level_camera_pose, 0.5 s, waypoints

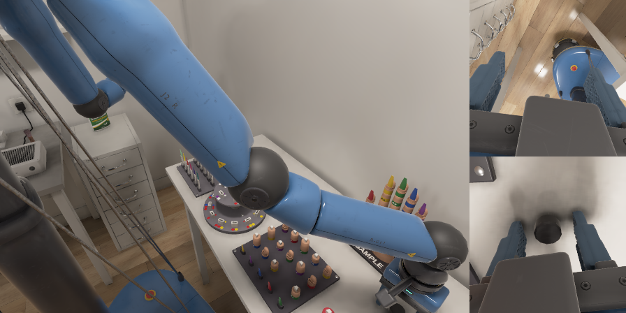R 314 616 280, 0 100 0, 61 0 -79, 56. L -370 477 1068, 0 100 0, 76 0 -65, 94. Base. Camera 634, -3 58 81, 100 5 0
R578654320500600500561500421056 L408619517500600500576500435094 B500500500

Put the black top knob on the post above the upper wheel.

R578654320500600500561500421001
